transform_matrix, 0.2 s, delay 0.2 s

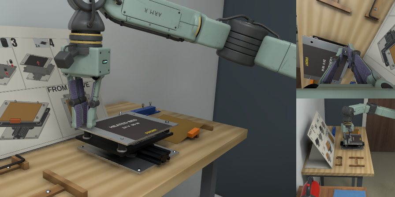R 434 612 84, 0 0 -100, 56 83 0, 13. Base. Camera -159 628 259, 95 -24 -21, -23 -97 5
matrix: -0.830 0.558 0.002 0.434 0.558 0.830 0.002 0.612 -0.001 0.003 -1.000 0.084; gripper: 0.013
base: 0.000 0.000 0.000

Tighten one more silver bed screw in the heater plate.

matrix: -0.947 -0.322 0.000 0.434 -0.322 0.947 0.004 0.607 -0.001 0.004 -1.000 0.085
